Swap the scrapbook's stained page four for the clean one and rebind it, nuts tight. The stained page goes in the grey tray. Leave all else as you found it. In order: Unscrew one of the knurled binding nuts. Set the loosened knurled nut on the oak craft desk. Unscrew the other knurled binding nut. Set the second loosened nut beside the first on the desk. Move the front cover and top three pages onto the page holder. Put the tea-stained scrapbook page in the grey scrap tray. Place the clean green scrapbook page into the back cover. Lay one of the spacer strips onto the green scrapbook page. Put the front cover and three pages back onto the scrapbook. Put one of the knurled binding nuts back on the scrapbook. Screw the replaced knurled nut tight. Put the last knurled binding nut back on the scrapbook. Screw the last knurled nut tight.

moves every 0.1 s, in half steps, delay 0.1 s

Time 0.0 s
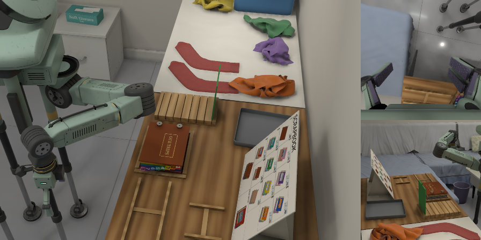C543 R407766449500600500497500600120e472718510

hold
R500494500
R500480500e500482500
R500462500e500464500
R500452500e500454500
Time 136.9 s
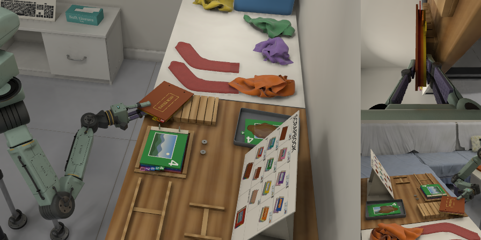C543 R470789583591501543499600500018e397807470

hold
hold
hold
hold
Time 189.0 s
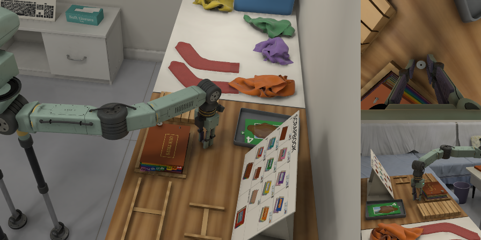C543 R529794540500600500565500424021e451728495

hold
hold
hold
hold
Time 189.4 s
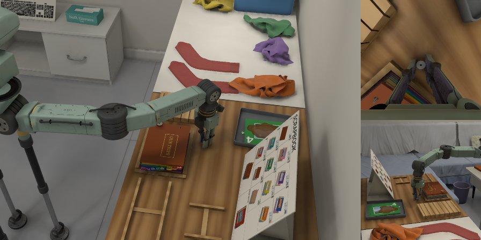C543 R529794540500600500565500424019e451728495

R500476500
R500450500500492500500
R496424500502456499500
R484414504500416500500
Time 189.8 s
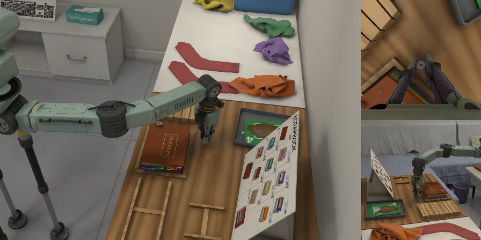C543 R529785540500600500574500433019e451723494

R459422513500394500500
R431446523500390500500
R417468527500390500500
R415482528499392503500
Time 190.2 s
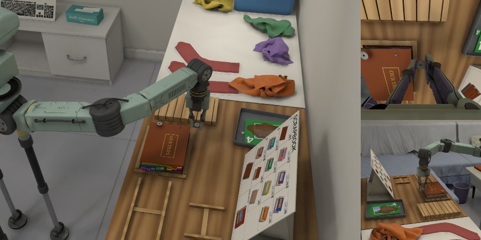C543 R517772544502600500600498504019e447716485

R425492525499390503500
R446494518499398503500
R471498509499436503500
R491500505501476502500
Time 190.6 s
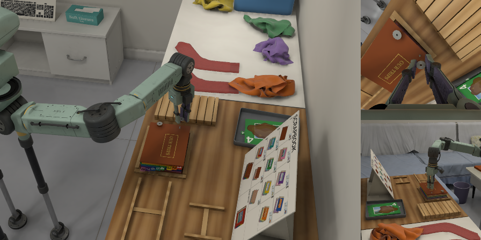C543 R505770547501600500575500566019e445716479

hold
hold
hold
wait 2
R498516501
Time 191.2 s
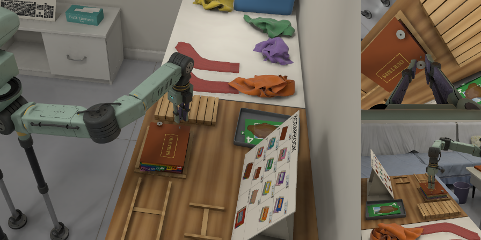C543 R505771548500600500574500567019e445716479

R498532501
R498536501
R500526500
R499518498
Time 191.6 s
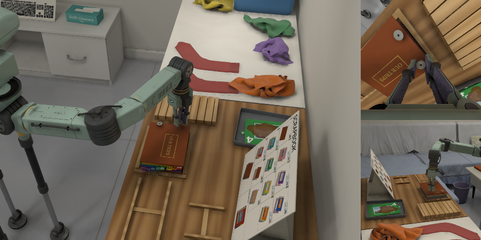C543 R505776548500600500574500567019e446719479

R500516500
R500516500
R500514500
R500508500
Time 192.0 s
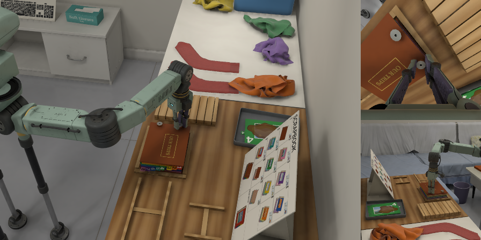C543 R504780548500600500574500567019e446720479

R500506500
hold
hold
R500506500500544500500
R500506500500586500500
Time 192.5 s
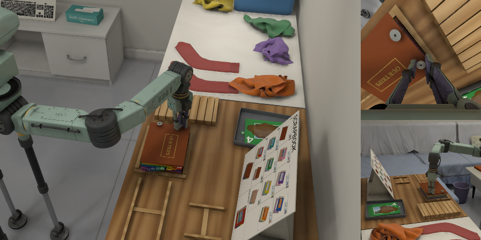C543 R505780548500600500581500559019e446720479

R500506500500608500500
R500506500500606500500
R499506498500606500500
R499506498500610500500
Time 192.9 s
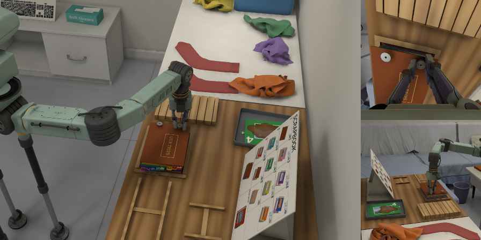C543 R505780548500600500599500487019e446718479

R497506499498610501500
R497506499498606501500
R497506499500606500500
R497506499501608502500
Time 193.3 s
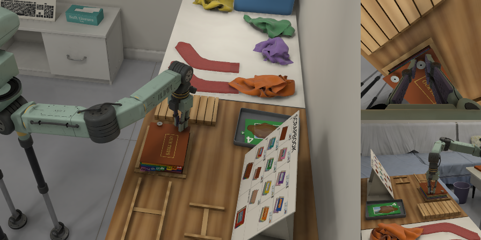C543 R505780548501600500561500421019e445715479

R496506500501610502500
R496506500499610503500
R496506500501608502500
R496506500501608502500e497492499
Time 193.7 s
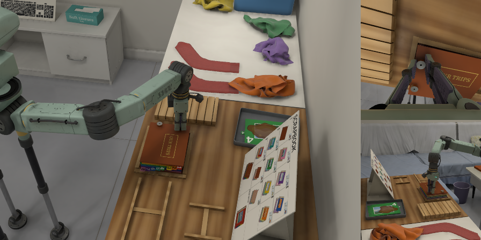C543 R505780548501600500488500401019e445712480

R496506502501608502500
R496506502501608502500
R496506502501608502500
R496506502501606502500
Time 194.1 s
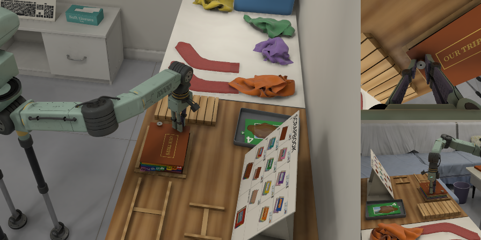C543 R505780547501600500421500438019e444710481

R497506504501608502500
R497506504501608502500
R497506504500608500500
R497506504500600500500
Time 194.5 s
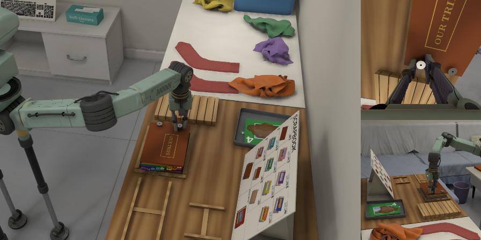C543 R505780547501600500401501511019e443706482

R499506503501564502500
R499506503501524502500
hold
hold
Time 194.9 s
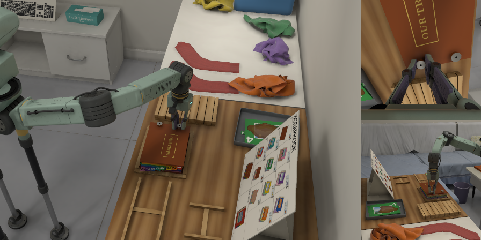C543 R505780547500600500408500539019e443704483

R499506503500500500510
R499506503500492500500
R499504503500452500500
R500498500500410500500
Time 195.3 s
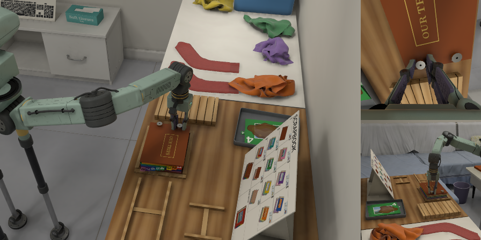C543 R504781548500600500403500526029e443705483

R500500500500390500500
R500500500501388502500
R501500502500384500500
R500500500500388500500
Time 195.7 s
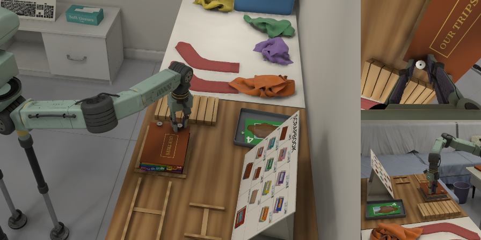C543 R505781548500600500415500448029e444709481

R500500500500384500500
R500500500500384500500
R500500500500386500500
R498500501500386500500
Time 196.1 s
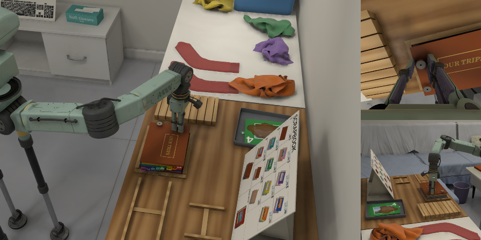C543 R504780548500600500481500402029e445713480

R500500500500384500500
R500500500500386500500
R500502500500384500500
R500502500500388500500
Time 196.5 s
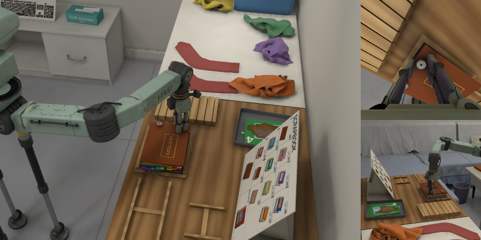C543 R504781548500600500561500421029e445716479

R500500500500388500500
R500500500500384500500
R500500500500384500500
R500500500500386500500
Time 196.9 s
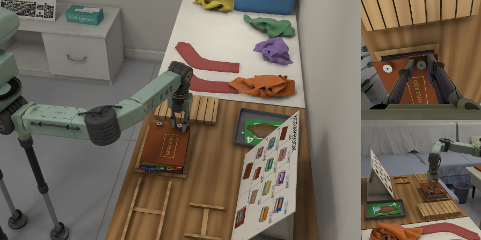C543 R504781548500600500600500492029e446719479

R500500500500388500500
R500500500500386500500
R500500500500386500500
R500500500500384500500
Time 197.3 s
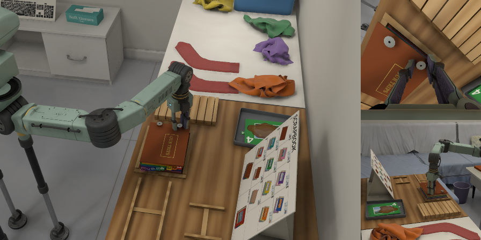C543 R504780548500600500574500567029e446721479

R500500500500384500500
R500500500500386500500
R500502500500386500500
R500502500500384500500
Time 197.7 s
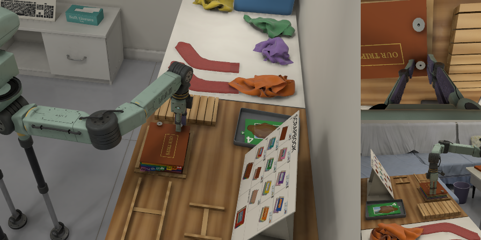C543 R504781548500600500500500600029e446722479

R500500500500386500500
R500498500500396500485
R500500500500430500500
R500500500499482498500
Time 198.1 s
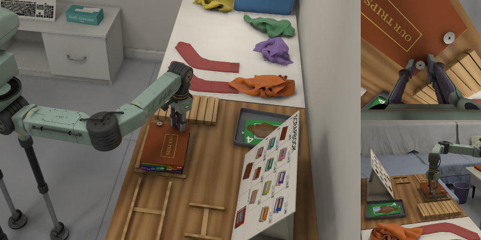C543 R504780548500600500435500576023e446724479

R500500500500544500500
R499500503500590500500
R499500503500610500500
R501500502500614500500
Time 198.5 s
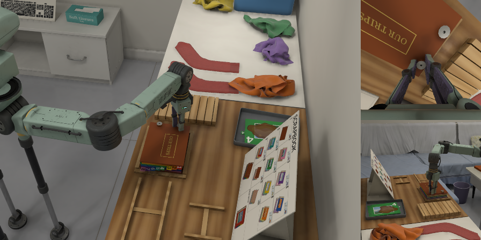C543 R504781547500600500481500598019e446722479

R501500502500614500500
R501500502500616500500
R500500500502614499500
R500500500500614500500e499498498
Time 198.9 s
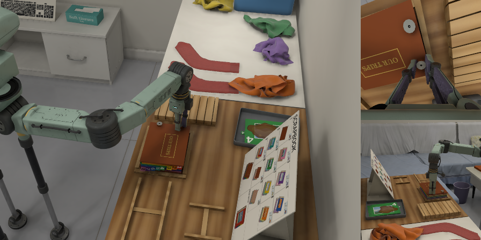C543 R504781548500600500561500579019e446721479

R500500500500612500500
R500500500500614500500
R500500500500616500500
R500500500500616500500
